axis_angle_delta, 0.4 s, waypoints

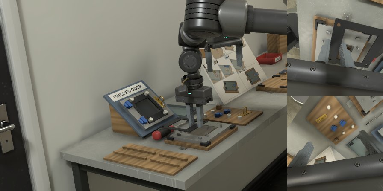R 400 -173 190, 0 0 -100, 86 51 0, 110. L 502 67 63, 0 1 -100, 87 -50 0, 23. Base. Camera 395 1465 560, 18 -95 -27, -98 -16 -11

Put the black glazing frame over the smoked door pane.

right position: 0.0 0.0 0.0
left position: -5.1 -3.5 -0.8; rotation: 0.00 0.12 0.99 0.5; gripper: 0.0
